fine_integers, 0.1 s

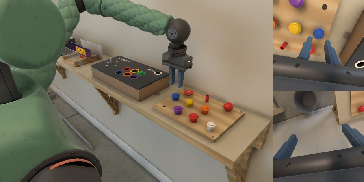R 657 -341 319, 0 0 -100, 0 100 0, 110. L 623 99 95, 0 0 -100, -7 100 0, 30. Camera 60 -426 491, 50 72 -49, 80 -60 -7
65670,-34075,31944,2,-31393,1,11000,62346,9948,9497,1178,-31384,-43,3011

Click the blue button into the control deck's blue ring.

65658,-34115,31935,0,-31403,12,11000,62300,9910,8284,1186,-31380,-60,3011
